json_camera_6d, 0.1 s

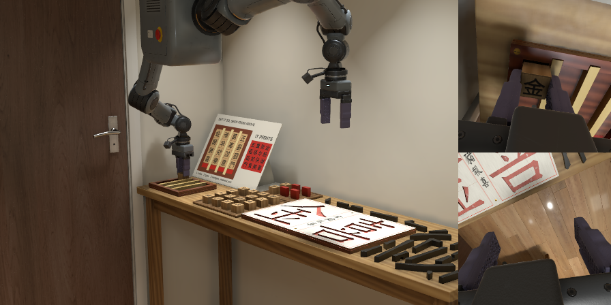R 311 -91 2074, 2 98 19, 41 17 -90, 94. L -193 85 2978, 2 98 18, 62 13 -77, 33. Base. Camera 692, -2 -98 -19
{"right": {"position": [0.311, -0.091, 2.074], "rotation": [0.912, -0.092, 0.399, 0.410, 0.166, -0.897], "gripper": 0.094}, "left": {"position": [-0.193, 0.085, 2.978], "rotation": [0.781, -0.126, 0.611, 0.624, 0.133, -0.770], "gripper": 0.033}, "base": [0.000, 0.000, 0.000]}

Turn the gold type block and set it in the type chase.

{"right": {"position": [0.311, -0.091, 2.074], "rotation": [0.912, -0.093, 0.399, 0.410, 0.167, -0.897], "gripper": 0.094}, "left": {"position": [-0.192, 0.092, 2.980], "rotation": [0.781, -0.132, 0.610, 0.624, 0.140, -0.769], "gripper": 0.048}, "base": [0.000, 0.000, 0.000]}
